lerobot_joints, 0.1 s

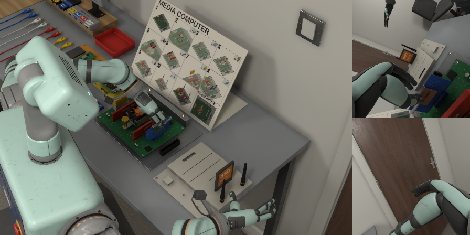R joints 1 14 -12 143 11 -72 111, 440 -176 257, 72 60 -34, 67 -74 11, 81, tips 13 -10 103, 18 89 104, 3 90 105. L joints 9 68 -19 106 117 -50 -62, 424 299 92, 34 -13 -93, -23 95 -22, 18, tips 12 -24 104, 18 -55 105, 3 -55 106. Torso joints 290. Base. Camera -85 -733 1306, 34 61 -72, 88 -48 1
{"right_j1.pos": 0.8, "right_j2.pos": 13.5, "right_j3.pos": -11.8, "right_j4.pos": 143.4, "right_j5.pos": 10.9, "right_j6.pos": -72.0, "right_j7.pos": 111.2, "right_grip.pos": 100, "right_thumb_x.pos": 12.6, "right_thumb_y.pos": -10.3, "right_thumb_z.pos": 103.3, "right_index_x.pos": 17.8, "right_index_y.pos": 89.0, "right_index_z.pos": 104.3, "right_middle_x.pos": 3.4, "right_middle_y.pos": 89.6, "right_middle_z.pos": 105.3, "left_j1.pos": 8.9, "left_j2.pos": 67.7, "left_j3.pos": -19.1, "left_j4.pos": 106.4, "left_j5.pos": 117.3, "left_j6.pos": -50.2, "left_j7.pos": -62.0, "left_grip.pos": 23, "left_thumb_x.pos": 11.9, "left_thumb_y.pos": -23.8, "left_thumb_z.pos": 104.0, "left_index_x.pos": 17.7, "left_index_y.pos": -54.6, "left_index_z.pos": 105.4, "left_middle_x.pos": 3.3, "left_middle_y.pos": -55.0, "left_middle_z.pos": 105.6, "t1.pos": 289.6, "forward.pos": 0.0, "left.pos": 0.0, "turn_left.pos": 0.0}

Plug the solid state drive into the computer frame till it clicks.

{"right_j1.pos": 0.8, "right_j2.pos": 13.6, "right_j3.pos": -11.8, "right_j4.pos": 143.3, "right_j5.pos": 10.9, "right_j6.pos": -71.9, "right_j7.pos": 111.2, "right_grip.pos": 100, "right_thumb_x.pos": 12.6, "right_thumb_y.pos": -10.3, "right_thumb_z.pos": 103.3, "right_index_x.pos": 17.8, "right_index_y.pos": 89.0, "right_index_z.pos": 104.3, "right_middle_x.pos": 3.4, "right_middle_y.pos": 89.6, "right_middle_z.pos": 105.3, "left_j1.pos": 14.5, "left_j2.pos": 69.9, "left_j3.pos": -22.4, "left_j4.pos": 111.3, "left_j5.pos": 110.7, "left_j6.pos": -48.5, "left_j7.pos": -51.6, "left_grip.pos": 24, "left_thumb_x.pos": 11.8, "left_thumb_y.pos": -23.5, "left_thumb_z.pos": 104.1, "left_index_x.pos": 17.7, "left_index_y.pos": -54.7, "left_index_z.pos": 105.4, "left_middle_x.pos": 3.3, "left_middle_y.pos": -55.2, "left_middle_z.pos": 105.6, "t1.pos": 289.6, "forward.pos": 0.0, "left.pos": 0.0, "turn_left.pos": 0.0}
